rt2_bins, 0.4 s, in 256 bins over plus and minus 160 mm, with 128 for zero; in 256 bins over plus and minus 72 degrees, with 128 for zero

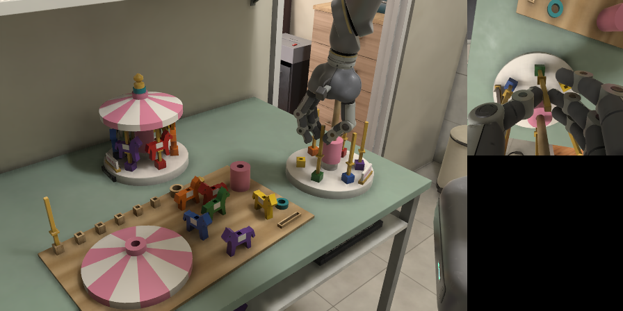R 391 -388 156, 11 -3 -99, 96 -24 12, 4, tips 0 -15 176, 30 22 178, 0 12 176, -30 22 178. Base. Camera 273 569 635, 29 -82 -50, -94 -34 1

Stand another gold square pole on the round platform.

0 128 128 116 128 128 128 255 128 128 128 128 128 128 128 128 128 128 128 128 128 128 128
